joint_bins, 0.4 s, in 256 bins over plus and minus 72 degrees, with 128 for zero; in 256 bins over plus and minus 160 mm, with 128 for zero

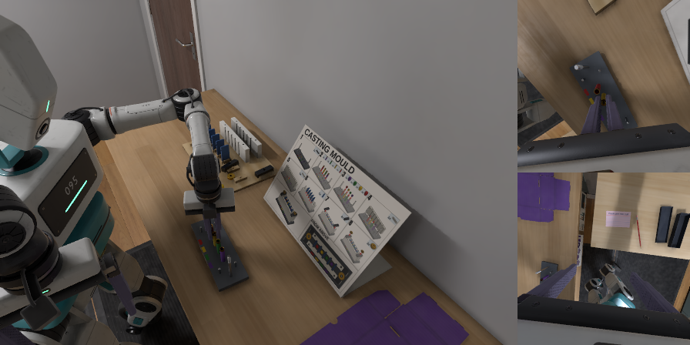R joints 144 62 -101 110 -52 115 -71, 319 -300 313, 0 0 -100, -82 -57 0, 128. L joints 95 26 -92 100 -86 90 -6, 439 75 67, 0 0 -100, 99 17 0, 12. Torso joints 331. Base. Camera 599 -490 822, -4 74 -67, 100 6 0

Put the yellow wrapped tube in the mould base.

128 128 128 128 128 128 128 255 128 128 128 128 128 128 128 54 128 128 128 128
